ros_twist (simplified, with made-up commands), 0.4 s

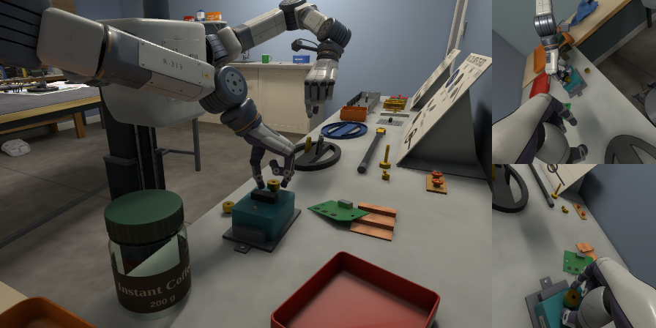R 469 -157 79, -1 -1 -100, 80 60 -1, 20, tips 15 22 125, 16 71 125, 7 44 74, -10 41 66, -22 39 59. L 463 125 179, 0 0 -100, 0 100 0, 20, tips 15 -22 124, 15 -71 126, 6 -44 74, -10 -40 66, -22 -39 60. Camera 708 -724 354, -44 82 -35, 88 47 -1

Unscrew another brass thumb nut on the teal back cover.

right_twist: {linear: {x: 0.002, y: -0.001, z: 0.002}, angular: {x: 0.00, y: -0.01, z: -1.88}}
right_gripper: {position: 0.021}
right_thumb: {thumb_x: 0.000, thumb_y: 0.000, thumb_z: 0.000}
right_index: {index_x: 0.000, index_y: 0.000, index_z: 0.000}
right_middle: {middle_x: 0.000, middle_y: 0.000, middle_z: 0.000}
right_ring: {ring_x: 0.000, ring_y: 0.000, ring_z: 0.000}
right_little: {little_x: 0.000, little_y: 0.000, little_z: 0.000}
left_twist: {linear: {x: 0.000, y: 0.000, z: 0.000}, angular: {x: 0.00, y: 0.00, z: 0.00}}
left_gripper: {position: 0.020}
left_thumb: {thumb_x: 0.000, thumb_y: 0.000, thumb_z: 0.000}
left_index: {index_x: 0.000, index_y: 0.000, index_z: 0.000}
left_middle: {middle_x: 0.000, middle_y: 0.000, middle_z: 0.000}
left_ring: {ring_x: 0.000, ring_y: 0.000, ring_z: 0.000}
left_little: {little_x: 0.000, little_y: 0.000, little_z: 0.000}
